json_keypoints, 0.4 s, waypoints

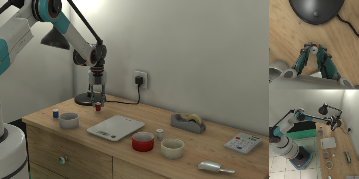R 697 -400 51, 0 0 -100, 0 -100 0, 27. Camera -1051 -314 707, 94 -14 -32, -15 -99 1
{"arm": {"points": [697.5, -400.1, 171.3, 697.3, -376.1, 51.3, 697.4, -423.5, 51.2]}}

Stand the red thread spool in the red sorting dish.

{"arm": {"points": [697.7, -399.6, 179.3, 697.5, -381.8, 59.3, 697.6, -417.2, 59.3]}}
